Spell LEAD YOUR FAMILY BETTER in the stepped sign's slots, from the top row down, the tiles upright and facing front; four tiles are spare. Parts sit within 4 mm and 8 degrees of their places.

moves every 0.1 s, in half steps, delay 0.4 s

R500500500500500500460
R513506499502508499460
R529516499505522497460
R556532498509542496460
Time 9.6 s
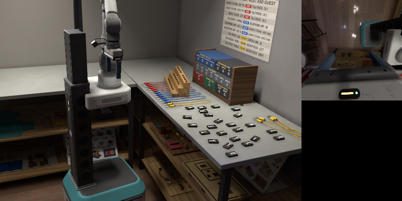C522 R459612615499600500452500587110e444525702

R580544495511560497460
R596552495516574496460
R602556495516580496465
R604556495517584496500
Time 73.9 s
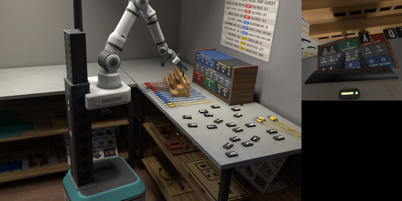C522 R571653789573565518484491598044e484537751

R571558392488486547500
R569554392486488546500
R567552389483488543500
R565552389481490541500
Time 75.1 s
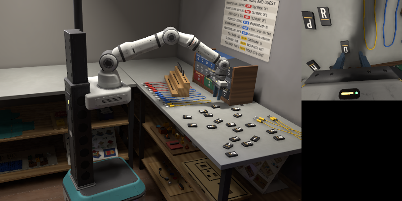C522 R614684726492600499471498596044e534585725

hold
hold
hold
R498518501500496500500
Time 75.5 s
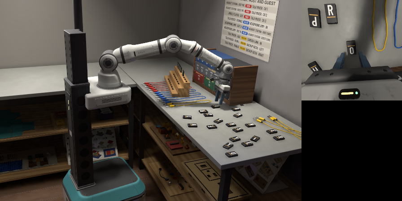C522 R615689723487599496470500595044e537594724

R494534500500494500500
R494540499
R496526499
R498514500
R500506500
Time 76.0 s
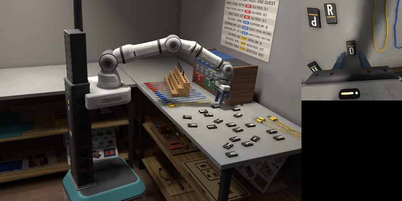C522 R615689723487599496470500595044e537595724

hold
R500502500500500500478
hold
hold
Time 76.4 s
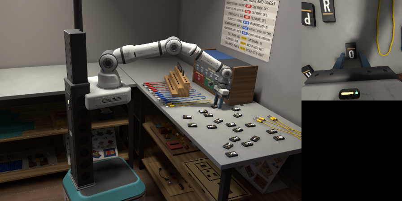C522 R614695723487599496468500595044e538597724

hold
hold
hold
hold
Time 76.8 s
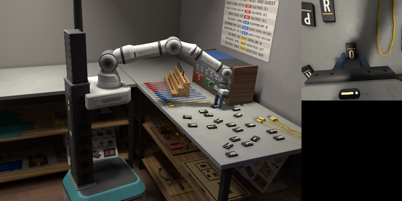C522 R614695723487599496468500595036e538597724

hold
R500482500500500500500
R499464504500500498500
R494452523506500491500
R485452550512502485500
R474448584520502478500
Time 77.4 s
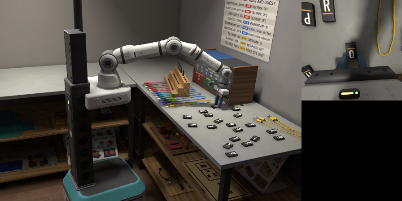C522 R614695723487599496468500595031e538597724

R466444609524504471500
R459442622525506467500
R456440623524506463500
R454440623520508462500
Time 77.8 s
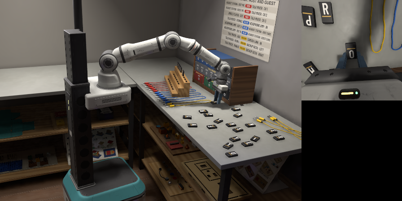C522 R613688727493600500468498595031e535587726

R453440620516508461500
R450440617514510460500
R448438615511510457500
R445436612509510455500
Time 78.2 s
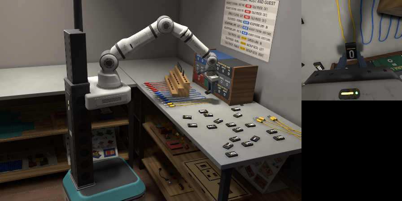C522 R606677750515598515470490595031e522565733

R443434611505510454500
R440434607504510453500
R438434606503510455500
R430438604503512457500
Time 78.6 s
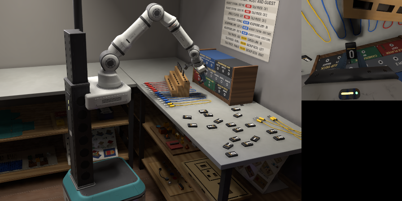C522 R596665774542588523473488595031e506549742

R423446600502514459500
R412458595503514464500
R405472591502514469500
R396490585500516477500
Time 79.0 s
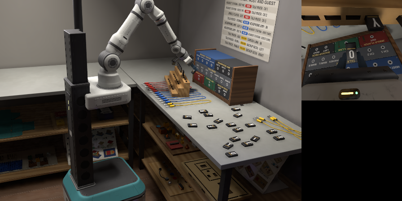C522 R584652795569569522476493597031e490541752

R391502580499516481500
R394510570498512485500
R405514558497510489500
R431514542498506493500
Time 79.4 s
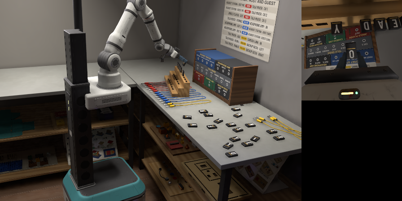C522 R566643814586549515484497599031e478539764

R456510528499504496500
R481504512
hold
hold
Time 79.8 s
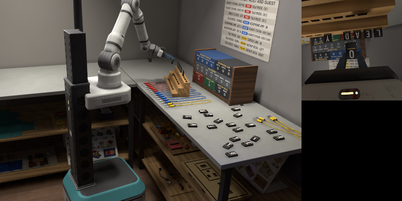C522 R546644829592539506493500600031e468544778

hold
hold
hold
B499500502
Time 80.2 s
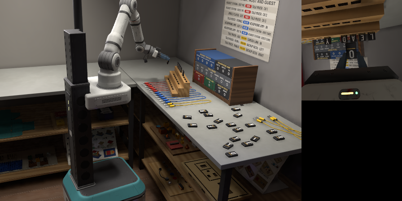C522 R540646832593538504495500600031e465546782

B498500506
B497500512
B496500520
R498498501 B494500527
B493500533
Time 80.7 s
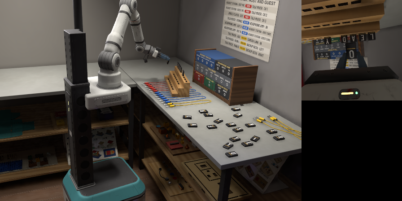C522 R540646832593538504495500600031e465546782

R498500501 B492501540
B491501547
B489501553
B488502559
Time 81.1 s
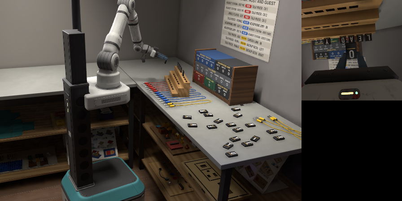C522 R534645834592538507492500600031e462546782

B486502565
R500500502 B485502573
R498500501 B484503580
B484503587
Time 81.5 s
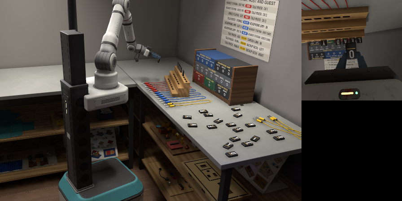C522 R520645841591538515483500599031e454546782

B482503595
R498498500 B482504601
B481505605
B480505613
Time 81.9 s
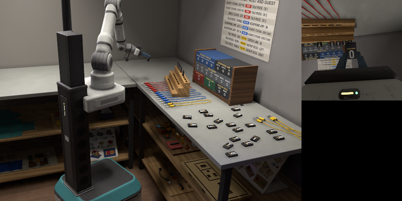C522 R499645847589538526471500596031e441546781

B480505620
R499498498 B481506626
R498502501 B481506632
B480505637
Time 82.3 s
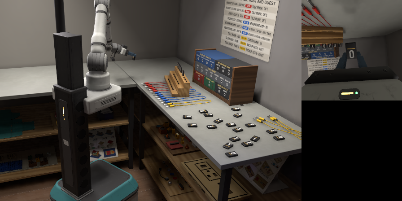C522 R470646852583538541456500590031e424546777

B480506638
B480508639
B478506644
R501496496 B478507647
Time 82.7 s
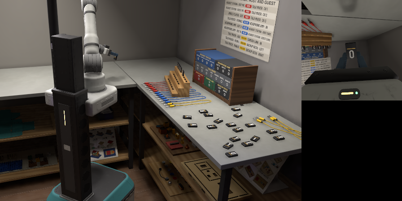C522 R433646852573538558438500578031e405546769

R499498498 B479510645
B477507648
B474505650
B475510646
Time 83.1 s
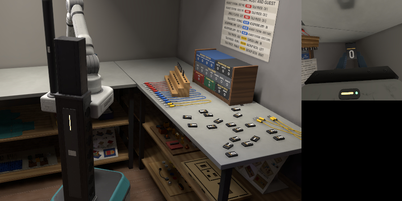C522 R393645842557537574421500561031e385546756

B474510647
B470506650
B472510649
R495504505500498500500 B473513645
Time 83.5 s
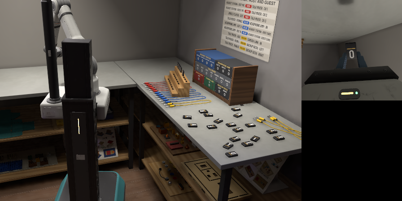C522 R352644823535537586408499538031e368546738

B471508645
B471510645
B474515639
B472510639
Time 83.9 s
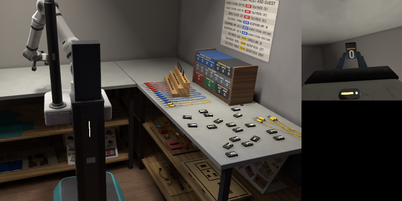C522 R316646794512538592401500512031e355546715

B473510641
B477515635
B476512636
B475509634
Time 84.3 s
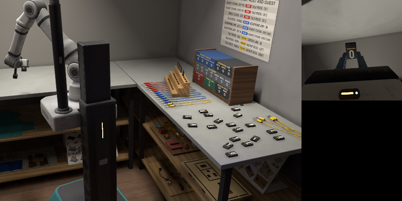C522 R291647757488538592401501486031e349546691

B480515626
B481515624
R498504501 B481510622
R516488504 B485513619
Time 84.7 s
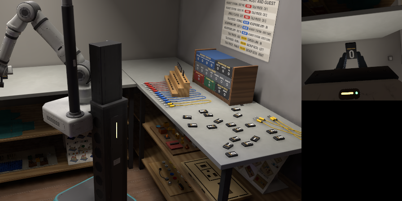C522 R279646716465537586407500462031e350546666

B487515611
B485510600
R512490509 B486511598
B488514592
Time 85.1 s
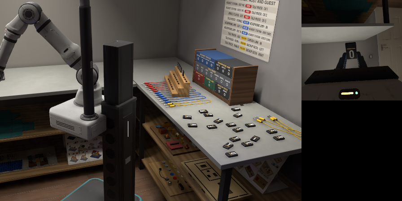C522 R277644678446537576418499443031e356546644

B487512588
R503496505 B487512586
B490515576
R492508498 B490514570
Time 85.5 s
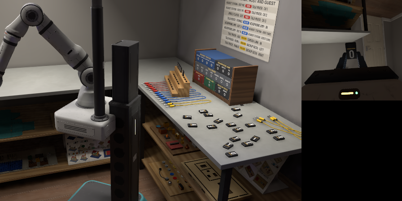C522 R277645647434537565430500429031e363546627

R501500504500502500500 B490514565
B492516556
B493516549
B494516543
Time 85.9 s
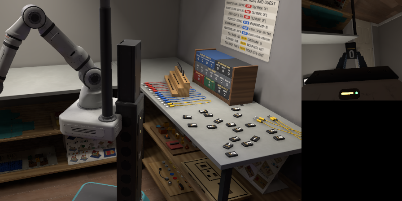C522 R282646623426537555440500420031e371546616

R501498502 B495516535
B495517526
R498502501 B496517519
B498518512
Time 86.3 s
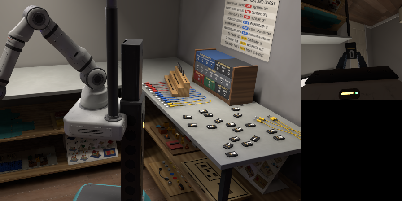C522 R287646608421537548448500415031e377546609

B498518504
B498518494
R501498502 B497518485
R501498502 B497518476
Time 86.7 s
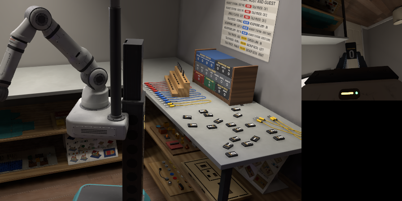C522 R290645601419537544452500412031e379546606

B497518467
R498500501 B497517461
R498500501 B496517454
R500500502 B496517449
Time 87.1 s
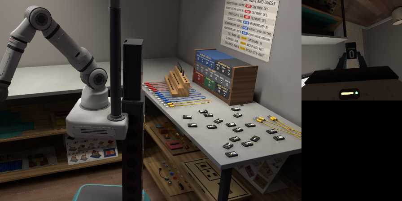C522 R290645602419537545452500412031e379546605

B496516446
B496515441
R500500500500502500500 B496514434
B496514429
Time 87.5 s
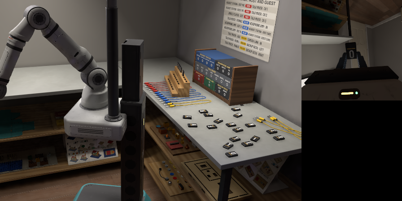C522 R286645615423537551445500417031e376546610

R500500502 B496513425
B497511420
B497510415
B497509408
